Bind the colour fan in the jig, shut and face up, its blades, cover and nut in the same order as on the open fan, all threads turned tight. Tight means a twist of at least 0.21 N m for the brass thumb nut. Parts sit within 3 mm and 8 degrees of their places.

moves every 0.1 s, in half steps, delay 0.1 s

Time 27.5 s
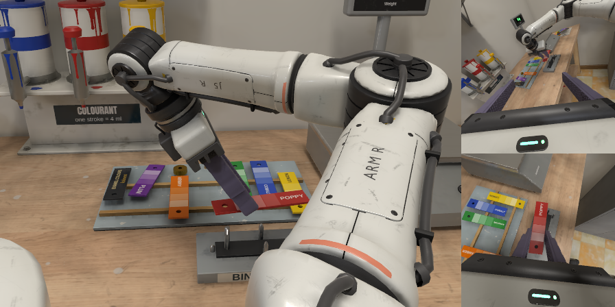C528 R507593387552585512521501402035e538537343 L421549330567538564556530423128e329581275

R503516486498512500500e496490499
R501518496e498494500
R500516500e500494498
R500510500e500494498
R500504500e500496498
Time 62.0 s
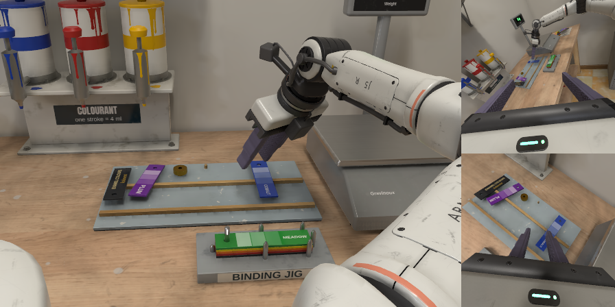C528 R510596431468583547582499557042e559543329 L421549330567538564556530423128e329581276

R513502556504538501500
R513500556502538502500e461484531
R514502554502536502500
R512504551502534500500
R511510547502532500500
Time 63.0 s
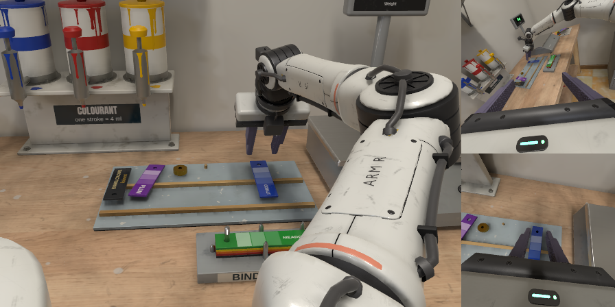C528 R515602453495581558600500510042e541541342 L421549330567538564556530423128e329581275

R500502500
hold
hold
R500512500
R500524500
R500534500
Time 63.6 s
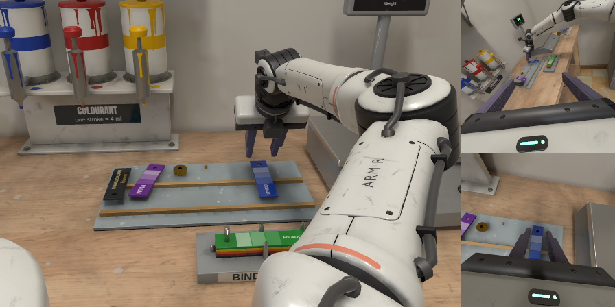C528 R515604453495581558600500510042e541542342 L421549330567538564556530423128e329581275

R500536500
R500534500
R500524502
R500512500
hold
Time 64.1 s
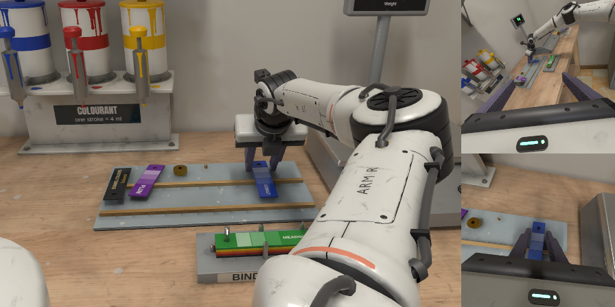C528 R515612453495581558600500510042e541546343 L421549330567538564556530423128e329581275

hold
R500498500500500502486
hold
hold
hold
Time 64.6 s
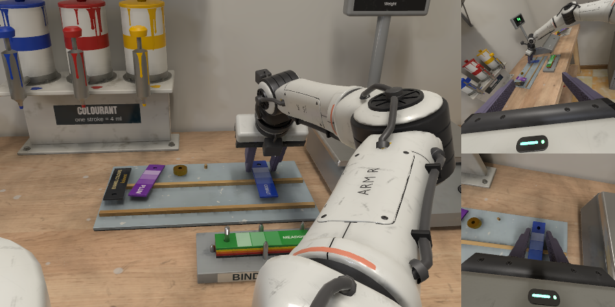C528 R515612453494581558600500510042e541546343 L421549330567538564556530423128e329581275

hold
hold
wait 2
R500484500500500500490
R498464498500498500500
R497448487500488500500
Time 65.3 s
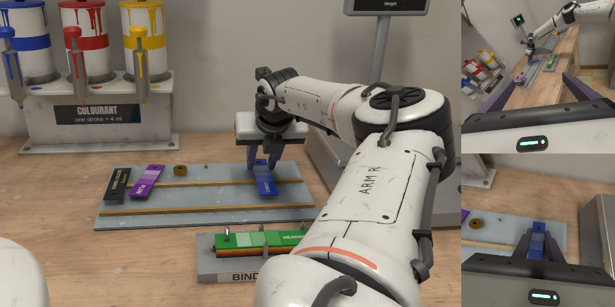C528 R515610453494581558599501510035e541545343 L421549330567538564556530423128e329581275

R493444474500478500500
R493452466500470500500
R490462459500466500500
R489472455500464500500
R489476453500464500500
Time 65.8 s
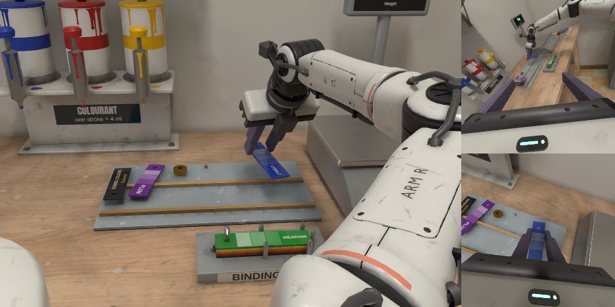C528 R513597444480581555594500534035e550542337 L421549330567538563556530423128e329581275

R488482451500464502500
R488486449500464502500
R488494447498464500500e526502475
R489498443498464500500e523502478
R489500443500464500500e523504476
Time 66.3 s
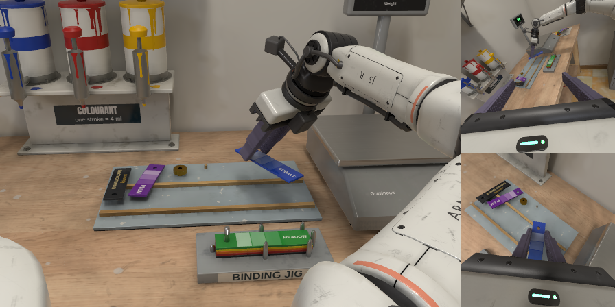C528 R510593430462581545576500564035e559543329 L421549330567538563556530423128e329581275

R490500441500464500500e520508480
R490500441498464500500
R490500441498464500500
R490500441500464500500
R490500441500464502500
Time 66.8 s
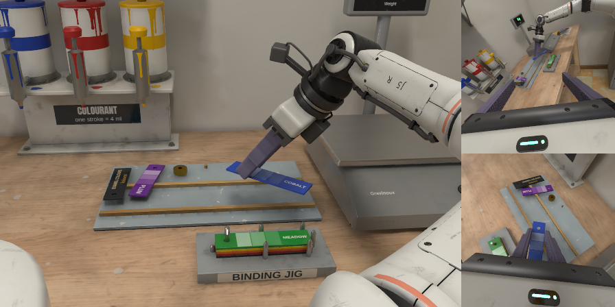C528 R507593413449581530550499587035e565545323 L421549330567538564556530423128e329581276

R492500441498464502500
R492500441498464500500
R492502439500464500500
R492500439500464500500
R494500440498466500500
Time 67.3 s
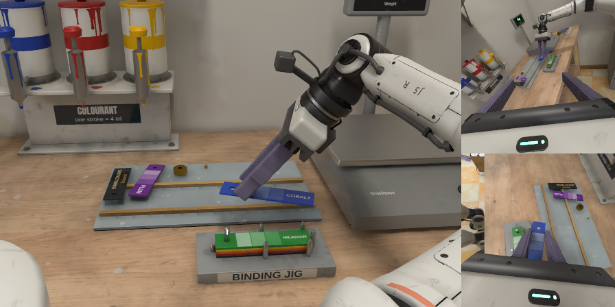C528 R504593397442581511517500598035e568547319 L421549330567538563556530423128e329581276

R494502442498466500500
R493506452500470500500
R495512462500478500500
R498518479498488500500
R499520494
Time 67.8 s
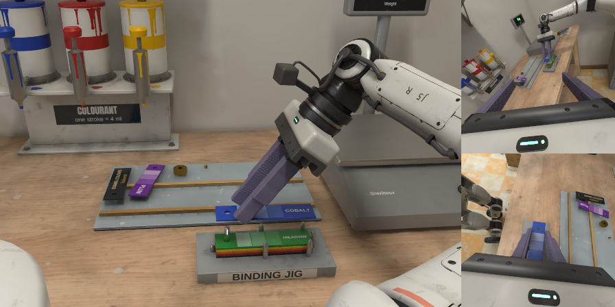C528 R503595383441581495491500600035e569548317 L421549330567538563556530423128e329581276

R500516500
R500510500
hold
hold
hold
R500504500
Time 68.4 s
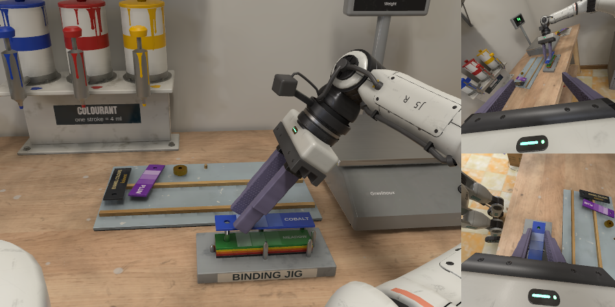C528 R503598383441581494490500600035e569549317 L421549330567538564556530423128e329581276

R500508502502500500500
R500514502
R500516500
R500516500
R500516500
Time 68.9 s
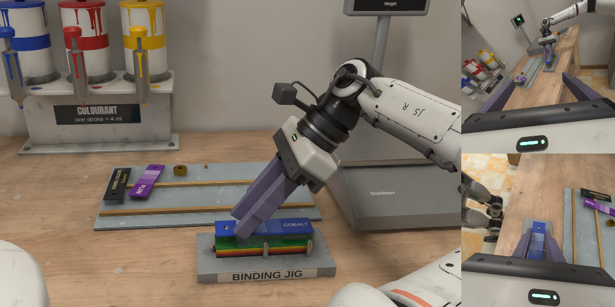C528 R503601383441581495490500600035e569550317 L421549330567538564556530423128e329581276

R500520500
R500522500500500500510
R502514500500500500507
hold
R500500500
